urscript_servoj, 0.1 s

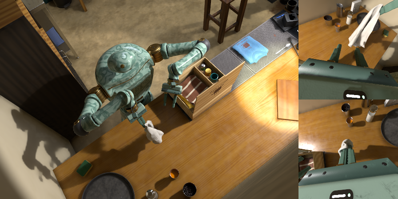R joints 140 38 -84 116 -125 117 39, 487 -132 346, 57 1 -82, 1 -100 -1, 2. L joints 119 51 -74 130 -109 67 14, 469 61 311, 46 -66 -59, -82 -57 -1, 42. Torso joints 218. Base. Camera 1007 -249 1650, -43 16 -89, 60 79 -15
servoj([2.4386, 0.6554, -1.4621, 2.0232, -2.1812, 2.0471, 0.6856]) # right
rq_move(250) # right
servoj([2.0808, 0.8988, -1.2996, 2.2625, -1.9084, 1.1725, 0.2438]) # left
rq_move(159) # left
set_torso([0.218])
set_base([0.000, 0.000, 0.0000])

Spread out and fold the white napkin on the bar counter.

servoj([2.4102, 0.6200, -1.4422, 2.1055, -2.1756, 2.0647, 0.7932]) # right
rq_move(255) # right
servoj([2.0916, 0.9135, -1.2936, 2.2630, -1.8795, 1.1939, 0.2177]) # left
set_base([0.000, 0.000, 0.0002])
